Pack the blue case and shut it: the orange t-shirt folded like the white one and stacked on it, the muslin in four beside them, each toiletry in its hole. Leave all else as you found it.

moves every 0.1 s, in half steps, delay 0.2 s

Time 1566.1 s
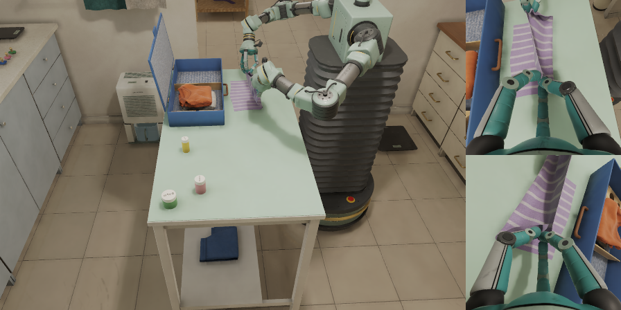C542 R516735677496572430401487493008t500486646i498501646m483509645e566692770 L527726622491569571589474537004t500498645i513494648m489492643e582688529

R527490503500496500500 L534496502503490483500
R527490503500496500500 L523498500503488483500
R525492501500496500500 L513500501502488485500
R520494503500496500500 L503504499502488485500
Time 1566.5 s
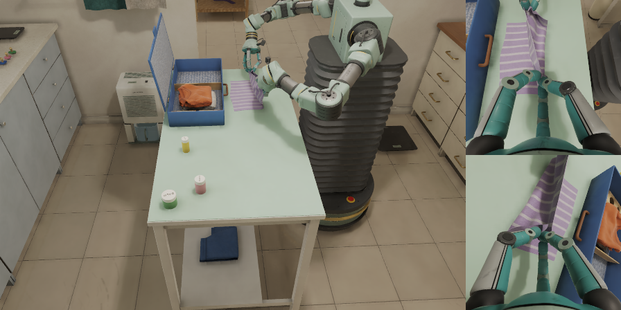C542 R519733677497572430401487491008t500486646i498501646m483509645e567692772 L534726622493569572584465541004t500498645i513494648m489492643e584687527

R513496501 L498510499502488485500
R506500501 L491516499502488485500
R500506500 L489520498502488485500
R493512500 L485522498502490485500
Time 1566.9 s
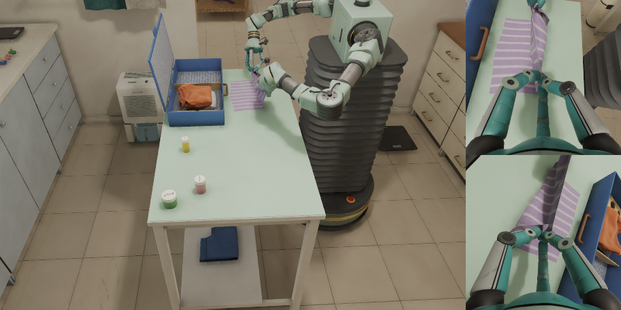C542 R523733677498572430401487489008t500486646i498501646m483509645e569691773 L535727622494568573578457546004t500498645i513495648m489492643e585687527

R488516500 L485524498502490485500
R488516500 L482524498504490486500
R488514500 L482522498503488488500
R490512501 L482520498503488488500
